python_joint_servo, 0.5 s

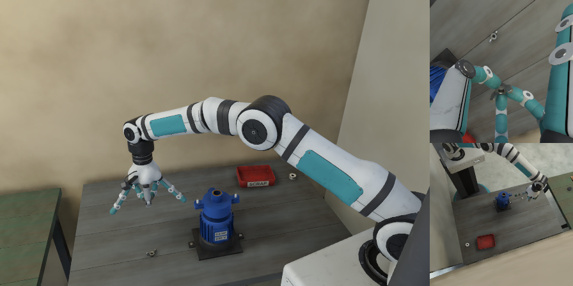R joints -33 60 55 4 70 42, 633 389 169, -11 2 -99, 98 -19 -11, 14, tips 0 -15 133, 107 -35 134, 9 12 133, -9 12 133, -110 -35 132. Torso joints 741. Base. Camera -203 558 890, 77 -37 -52, -43 -90 1
arm.servo_j([-0.569, 1.044, 0.951, 0.077, 1.225, 0.734])
arm.gripper.move(0.014)
arm.move_thumb(0.000, -0.015, 0.133)
arm.move_index(0.107, -0.035, 0.134)
arm.move_middle(0.009, 0.012, 0.133)
arm.move_ring(-0.009, 0.012, 0.133)
arm.move_little(-0.110, -0.035, 0.132)
torso.move(0.741)
base.move(0.000, 0.000, 0.000)

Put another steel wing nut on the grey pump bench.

arm.servo_j([-0.575, 1.295, 0.834, 0.084, 1.079, 0.739])
arm.gripper.move(0.011)
arm.move_thumb(0.000, -0.014, 0.132)
arm.move_index(0.110, -0.035, 0.132)
arm.move_middle(0.008, 0.011, 0.132)
arm.move_ring(-0.008, 0.011, 0.132)
arm.move_little(-0.110, -0.036, 0.132)
